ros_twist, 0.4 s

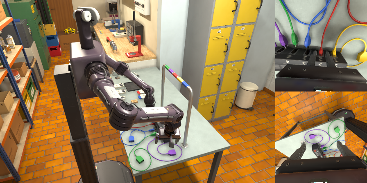R 392 -372 1028, 3 32 -95, -97 25 5, 107. L 465 49 831, 13 0 -99, -1 100 0, 30. Base. Camera 26 -1089 1873, 23 82 -53, 96 -29 -3

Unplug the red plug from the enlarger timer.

right_twist: {linear: {x: -0.016, y: -0.120, z: 0.089}, angular: {x: 0.13, y: -0.16, z: 0.56}}
right_gripper: {position: 0.110}
left_twist: {linear: {x: 0.012, y: -0.010, z: -0.084}, angular: {x: 0.01, y: -0.01, z: 0.00}}
left_gripper: {position: 0.000}
cmd_vel: {linear: {x: 0.000, y: 0.000}, angular: {z: 0.000}}
